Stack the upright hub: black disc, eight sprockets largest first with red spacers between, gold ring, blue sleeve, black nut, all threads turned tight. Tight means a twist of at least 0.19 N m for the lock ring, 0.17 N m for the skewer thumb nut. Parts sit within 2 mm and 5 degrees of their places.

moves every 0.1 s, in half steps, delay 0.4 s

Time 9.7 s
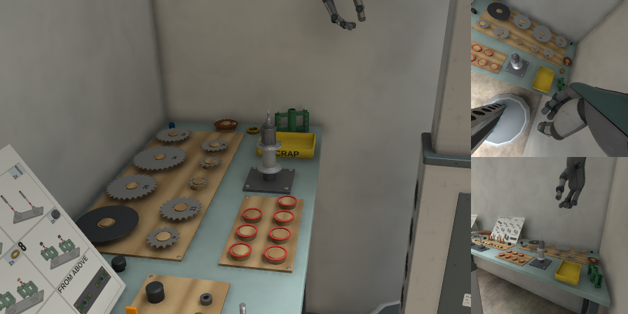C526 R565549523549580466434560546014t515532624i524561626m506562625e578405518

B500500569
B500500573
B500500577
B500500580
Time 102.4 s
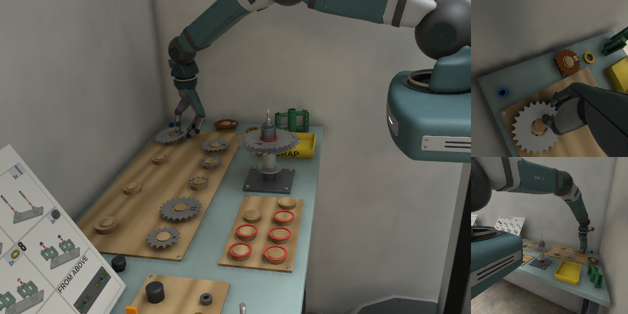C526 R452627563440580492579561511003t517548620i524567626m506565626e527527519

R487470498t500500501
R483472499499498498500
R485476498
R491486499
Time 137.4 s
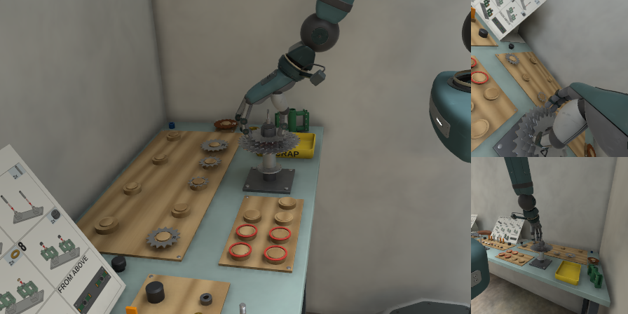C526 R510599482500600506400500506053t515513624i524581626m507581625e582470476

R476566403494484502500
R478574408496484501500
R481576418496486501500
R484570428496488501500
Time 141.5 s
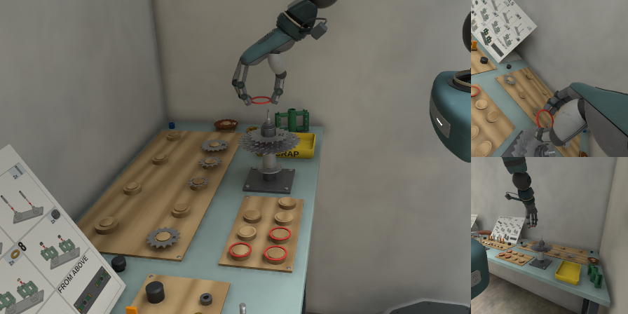C526 R510578481499600500401499514037t515520624i523572625m507572625e601464472

R501560510t501506499m500498499
R501542504
R503520501
hold
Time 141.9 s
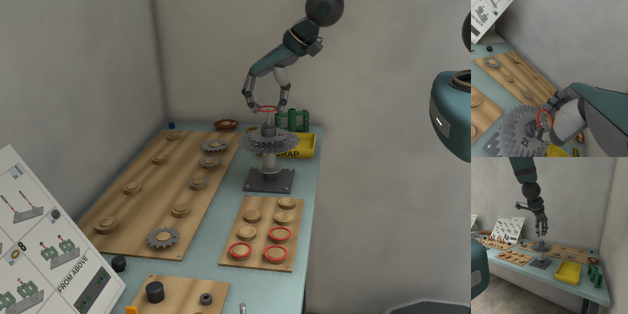C526 R513591494499600501403499525037t515520624i523572625m507572625e591467477

R500502500500500500500t500507499
Rm500497499
Rt500508499
R500504500502498499500
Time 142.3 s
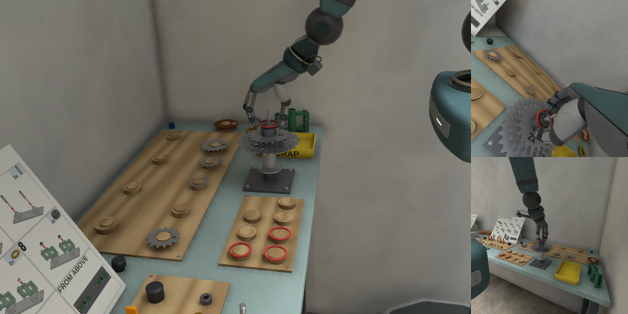C526 R513597494499600501403499525037t516520624i523572625m507572625e586469478

R500508500504494499500
R500508500
R500506500
hold
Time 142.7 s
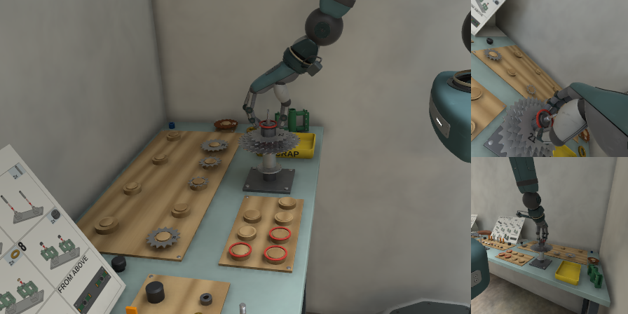C526 R513597494499600501403499525037t515520624i523572625m506572625e585469478

R500502500
hold
R500502500t500507499m500498500
hold
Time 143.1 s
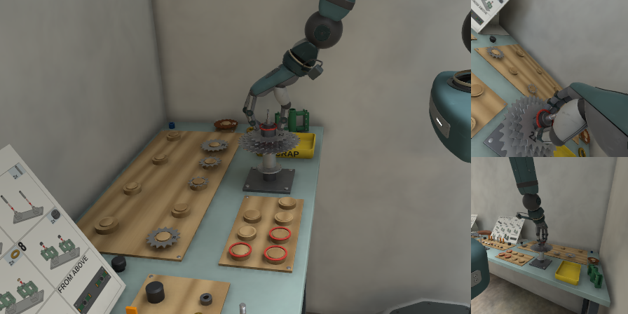C526 R513599494499600503403499523037t515520624i523572625m506572625e584470479

R500502500
R500502500
hold
Rt500506499i500497500
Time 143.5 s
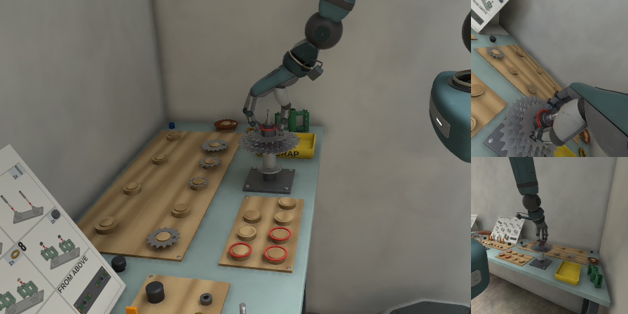C526 R513599494499600503403499523037t515520624i523572625m507572625e584470479

hold
hold
R500504500502496499500t500505499
R500508500504494501500m500498499
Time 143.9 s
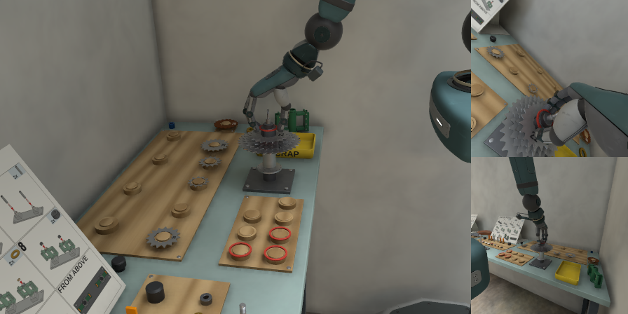C526 R513599494499600503403499523037t515520624i524572625m507572625e583470479

R500510500506492500500t500504499
R500508500504494501500
R500506500502496499500t500506499
R500502500t500508499i499496499m500497499
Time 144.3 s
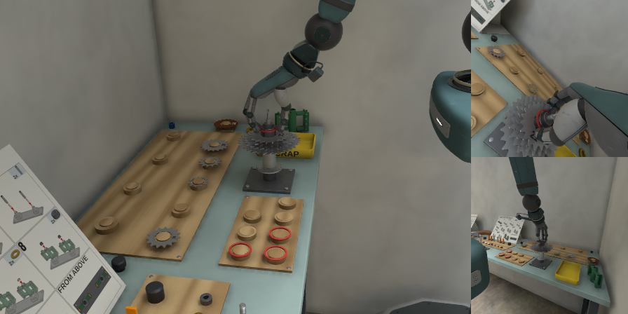C526 R513600494500600504402499521037t515520624i524572626m507572625e583470479

Rt501510499i499495499
hold
Rt500507499i500496499
Rt500502500i500499500m500499500
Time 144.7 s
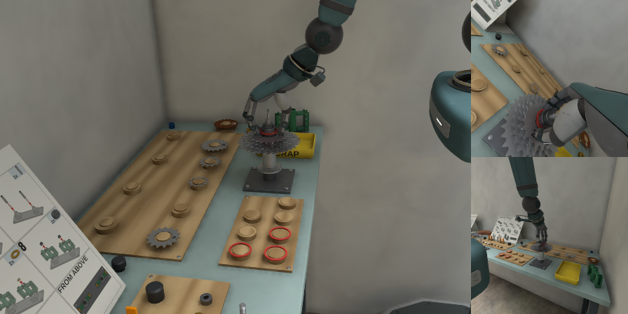C526 R513601494499600506402498517037t515520624i524572626m507572625e581471479

R500500500t500499500i500501500m500501500
Rt500496500i500503500m500503500
Rt500495500i500505500m500505500
Rt500494500i500507500m500506500
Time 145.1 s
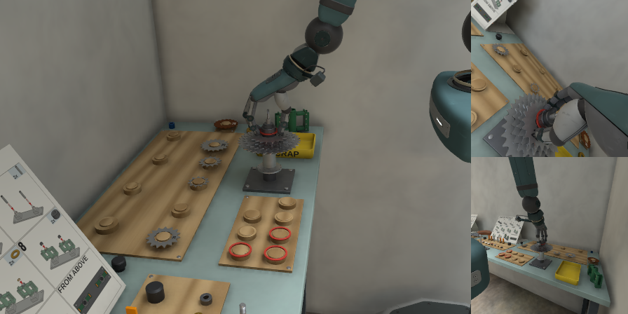C526 R513601494499600506401498517036t515520624i524572625m506572625e581471479

Rt500494500i500505500
Rt500495500
R500498500
R500486500
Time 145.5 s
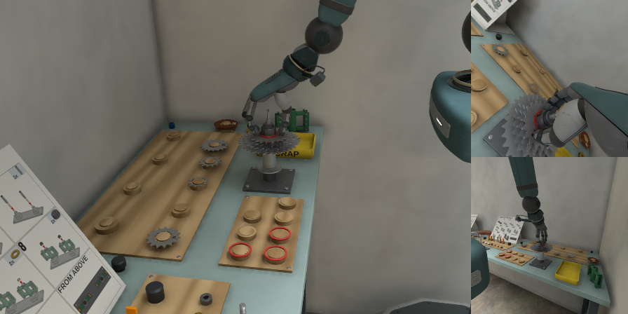C526 R513601494499600506402498517046t515516624i524577626m507577625e582471479

R500474500t500502500
R500478500t500503500
hold
hold
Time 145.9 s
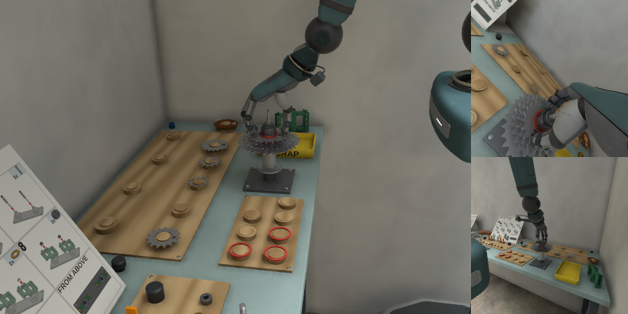C526 R513601494500600506401498517053t515511624i524579626m507579625e582471479

hold
Rt500494500i500506500m500506500
Rt500482500i500518500m500518500
Rt500482500i500518500m500518500
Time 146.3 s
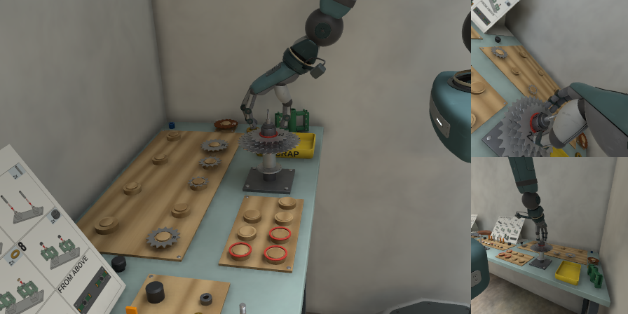C526 R513597494499600506401498517051t515513624i524579626m507579625e585469478

hold
hold
hold
R499498504
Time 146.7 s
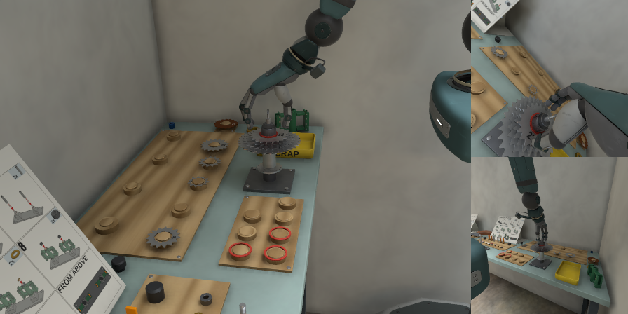C526 R513597494499600506401498517072t515503625i524591626m507590625e585469478

R494492521500506500500
R485486540498512501500
R473486563498518501500
R462490581498520501500
R454504590496520501500
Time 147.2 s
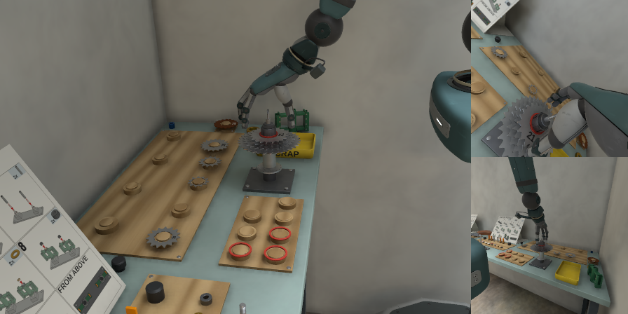C526 R513597495500600506402498518088t515495624i524598626m507598625e585469479

R450520589496520501500
R448536583498516501500
R448548575498512501500
R447558567499510503500
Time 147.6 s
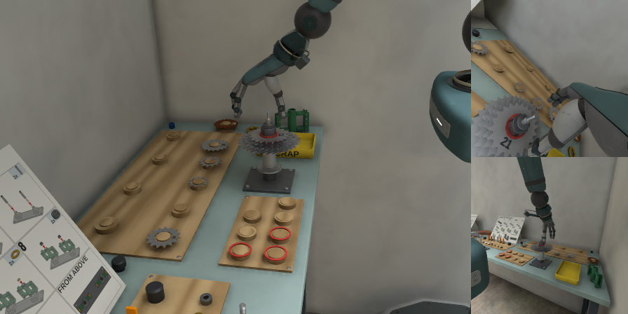C526 R507595506500600505404498528088t515495624i524598626m507598625e584470482

R446564563499510503500
R447568558499508503500
R448570556501506502500
R450568553501506502500
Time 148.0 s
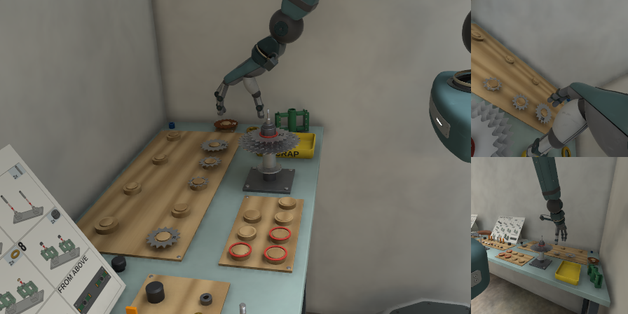C526 R496601523500600502408500540088t515495624i524598626m507598625e572478491

R456562547501506502500
R472554530
R486544515501502502500
R494530506
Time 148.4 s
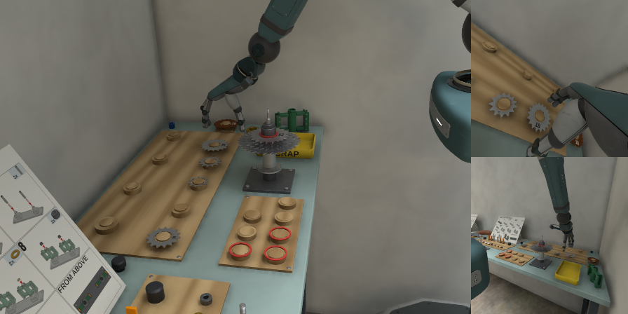C526 R485615535500600501411500546088t515495624i524598626m507598625e560493500

R493516504
R490506503
R490502501
R491500499500498500500
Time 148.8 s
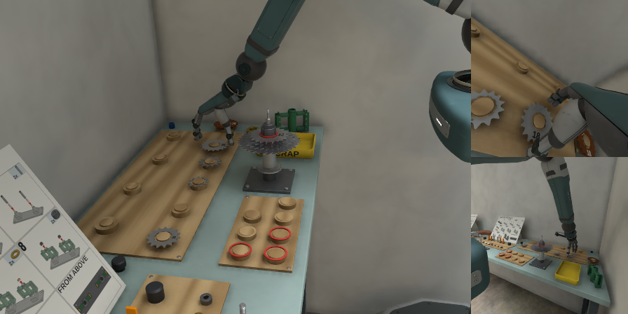C526 R478627542499600500412499548088t515495624i524598626m507598625e553505505

R492500494
R493500490500498500500t501504501
R495500489500498500500
R503498489t501505501
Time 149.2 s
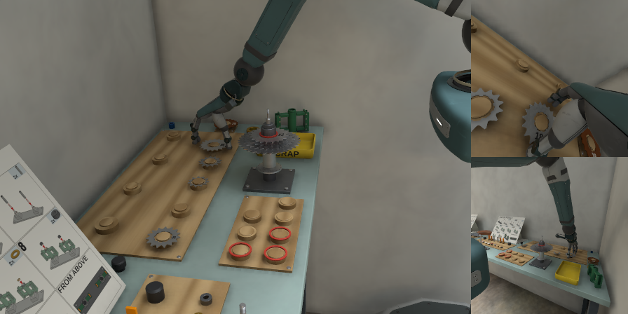C526 R477629543499600500412499548090t515494624i524598626m507598625e551507506

R512498490t501506501
R515500495
R516500503500502500500t500501500
R510500505t500498500
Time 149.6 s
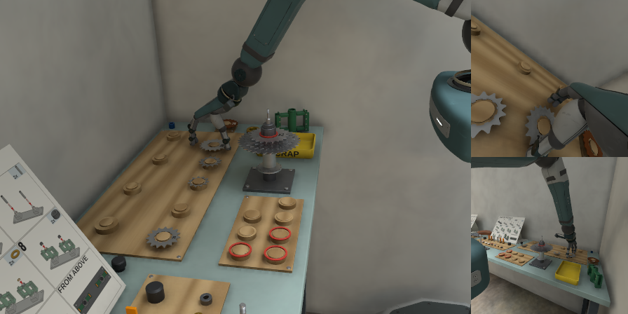C526 R475629541499600500412499547091t515492624i524598626m507598625e551508505

hold
hold
hold
R502502499
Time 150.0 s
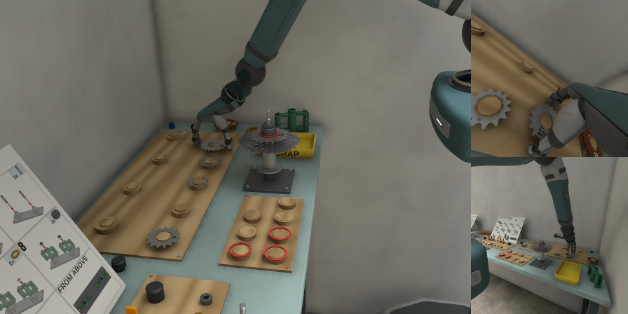C526 R478629540499600500412499547086t515497625i524598626m507598625e552506505

hold
R500502500
hold
hold
hold
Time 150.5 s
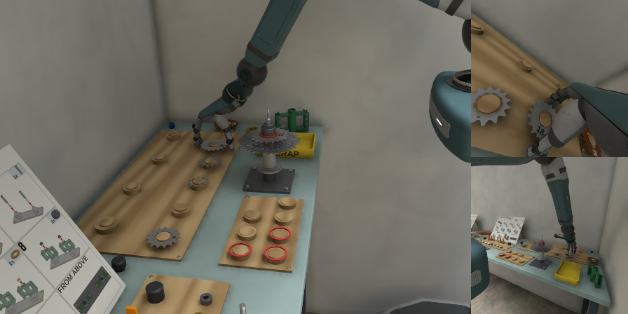C526 R479629540499600500412499547088t515495625i524598626m507598625e552506505

Rt500511500i500490500m500494500
hold
Ri500496500
Rt500496500i500502500m500495501
Rt500501500i500499500m500499500
Rt500505500i499495500m500497500
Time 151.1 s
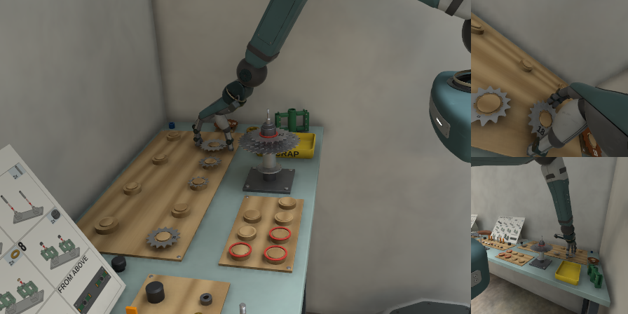C526 R478629540499600500412499547079t515500625i524593626m507595625e552506505

R500498500t500508500
R500494500m500497500
R500486500i500496500m500496500
R500480500
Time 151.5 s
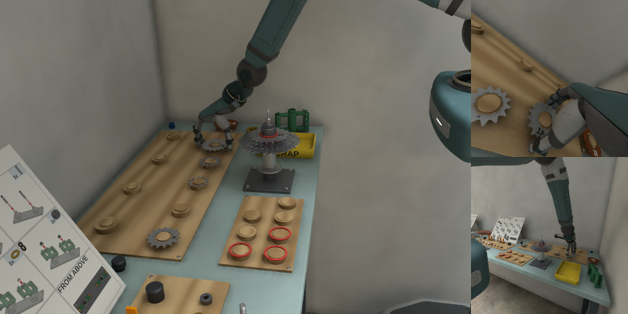C526 R478629540499600500412499547075t515502625i524592626m507591625e552506505

R500480500
Rt500507500
hold
hold
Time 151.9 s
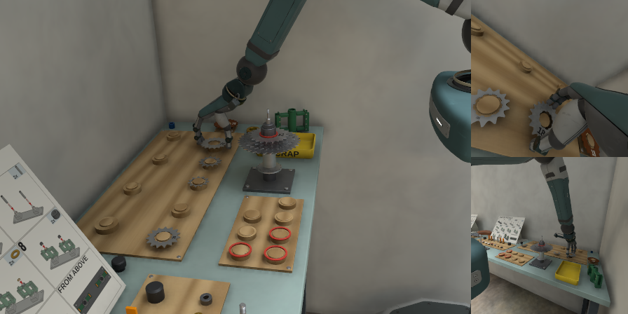C526 R478628540499600500412499547072t515503624i524590625m507591625e552505505

R506476494
R515450487500498500500
R530430470503496501500
R545424455500496500500
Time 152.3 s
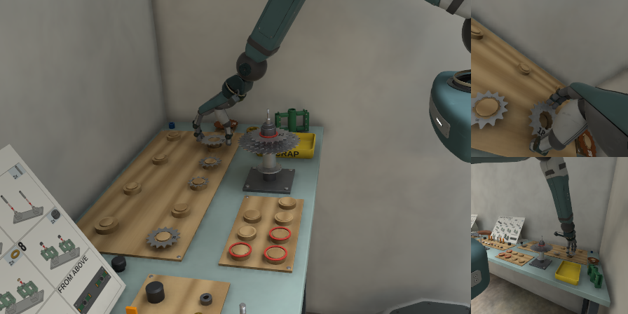C526 R478626540499600500412499547072t515503624i524590625m506591625e553503504

R552420446500496500500
R556420445500494500500
R557420442502492499500
R557422440499492498500
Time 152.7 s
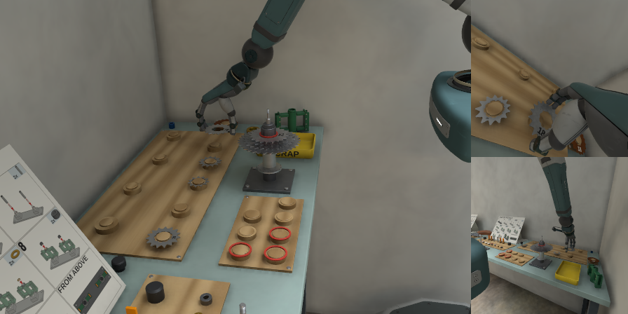C526 R483615536498600501411498546072t515503624i524590625m506591625e558495501

R555426435499492498500
R556430430499490498500
R555442420502486499500
R552462413502482499500
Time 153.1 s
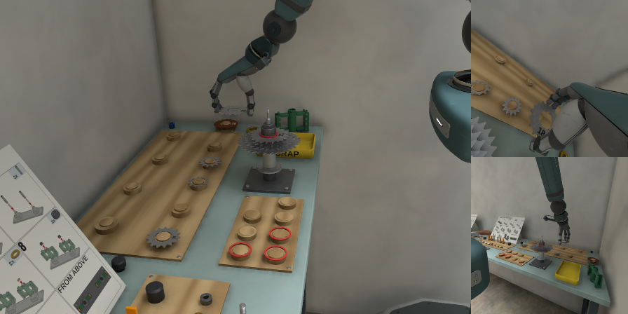C526 R495598524498600502409497542072t515503624i524590625m506591625e572479492

R544492405502480499500
R534520408499478498500
R520546437499486498500
R508562470
